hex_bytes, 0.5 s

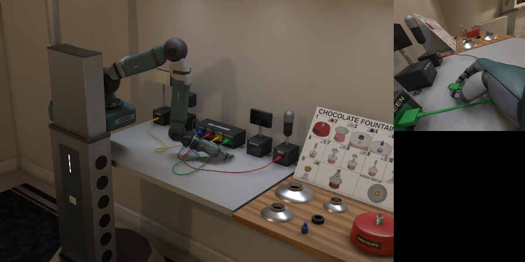R 141 935 2078, 76 53 38, 46 -1 -89, 9, tips 16 30 124, 16 64 125, 7 44 68. Base. Camera 946, 0 37 93, 100 -1 0

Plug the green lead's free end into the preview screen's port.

8067FF806800800800D9780A7C78037FF833801801801814800800800
